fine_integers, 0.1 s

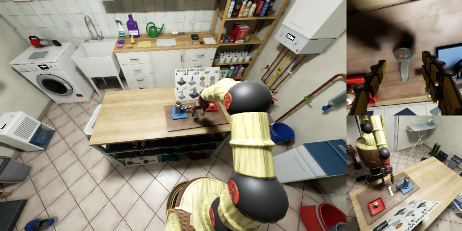R 665 114 946, 22 4 -98, -18 98 -1, 63. Camera 50 207 1736, 57 11 -81, 19 -98 0
66539,11403,94552,-2675,29065,219,6344

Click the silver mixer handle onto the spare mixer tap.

66727,11418,93304,-2682,29068,220,6311
